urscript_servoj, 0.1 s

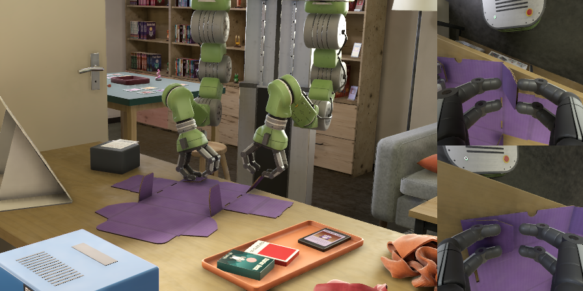R joints -6 -26 48 91 149 139 55, 404 -73 774, 3 36 -93, 7 93 36, 24, tips 18 -20 131, 18 20 130, -18 20 131, -18 -20 131. L joints -5 -27 64 81 128 155 31, 418 113 813, 0 -23 -97, 7 97 -23, 21, tips 19 17 129, 18 -20 131, -18 -20 131, -18 17 127. Torso joints 624. Base. Camera 1928 592 1283, -90 -36 -24, -38 92 2
servoj([-0.1056, -0.4479, 0.8390, 1.5968, 2.5978, 2.4227, 0.9641]) # right
rq_move(206) # right
set_thumb([0.018, -0.020, 0.131]) # right
set_index([0.018, 0.020, 0.130]) # right
set_middle([-0.018, 0.020, 0.131]) # right
set_ring([-0.018, -0.020, 0.131]) # right
servoj([-0.0813, -0.4792, 1.1220, 1.4080, 2.2393, 2.7129, 0.5390]) # left
rq_move(213) # left
set_thumb([0.019, 0.017, 0.129]) # left
set_index([0.018, -0.020, 0.131]) # left
set_middle([-0.018, -0.020, 0.131]) # left
set_ring([-0.018, 0.017, 0.127]) # left
set_torso([0.624])
set_base([0.000, 0.000, 0.0000])

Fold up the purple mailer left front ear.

servoj([-0.1019, -0.4445, 0.8142, 1.6018, 2.6318, 2.3951, 0.9825]) # right
rq_move(204) # right
set_thumb([0.018, -0.021, 0.133]) # right
set_index([0.018, 0.020, 0.131]) # right
set_ring([-0.018, -0.022, 0.132]) # right
servoj([-0.1490, -0.4604, 1.1291, 1.3953, 2.2229, 2.7469, 0.5832]) # left
rq_move(222) # left
set_thumb([0.018, 0.013, 0.127]) # left
set_index([0.018, -0.020, 0.130]) # left
set_ring([-0.018, 0.012, 0.129]) # left
set_torso([0.623])
set_base([0.000, 0.000, -0.0008])
